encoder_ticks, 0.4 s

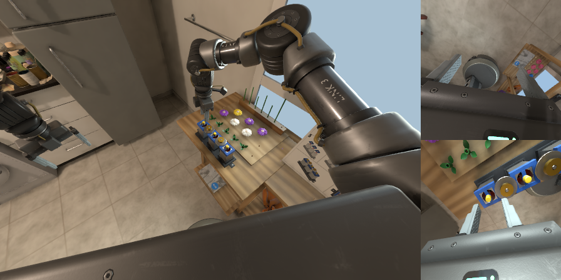R joints 104 1 -123 68 -63 24 58, 620 -82 165, 2 1 -100, -98 -18 -2, 42. L joints 119 56 -128 105 -73 12 -1, 482 441 201, 0 0 -100, 68 -74 0, 110. Torso joints 812. Base. Head -11 54. Camera 123 -13 649, 58 -11 -81, -19 -98 0
3233,2059,645,2821,1330,2324,2714,42,3404,2682,595,3248,1214,2181,2033,110,812,0,0,2048,1922,2661

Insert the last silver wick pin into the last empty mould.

3330,2159,719,3017,1261,2322,2777,60,3403,2682,594,3245,1215,2182,2030,110,812,0,0,2048,1921,2661
